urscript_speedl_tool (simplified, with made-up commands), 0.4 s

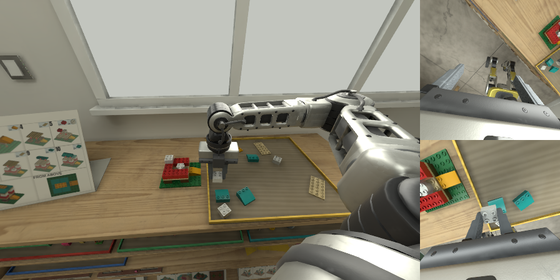R 25 362 315, 0 100 0, 100 0 -3, 31. L -347 62 41, 0 100 0, 84 0 54, 110. Base. Head -33 35. Camera 459, 0 57 82, 100 0 0

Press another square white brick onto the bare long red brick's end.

right: speedl(in_tool([0.053, -0.222, -0.024, -0.01, 0.00, -0.13]), a=5)
right: rq_move(254)
left: speedl(in_tool([0.000, 0.000, 0.000, 0.00, 0.00, 0.00]), a=5)
left: rq_move(0)
set_base([0.000, 0.000, 0.000])
set_head([0.00, 0.00])
